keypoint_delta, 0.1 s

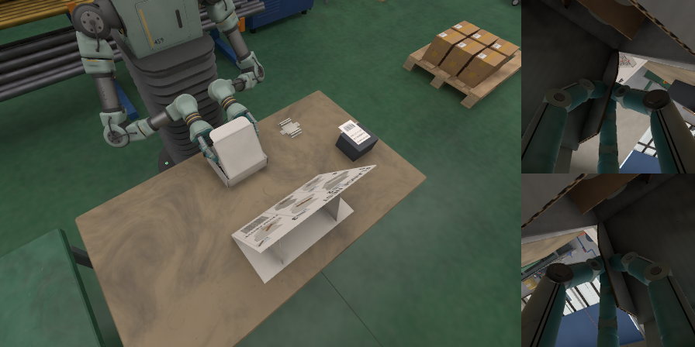R -133 739 514, 54 30 -79, 54 -84 5, 0, tips 0 -7 146, 9 4 146, -5 2 145. L 3 739 615, 60 30 -74, 20 85 50, 0, tips 0 7 146, 9 -5 146, -5 -2 146. Base. Camera 846, 3 85 52, 100 -4 0

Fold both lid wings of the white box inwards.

R494520506498495494516460502t500520487i474486480m524487480 L496521508506496499493461484t500480487i475515481m524513480 B500500500
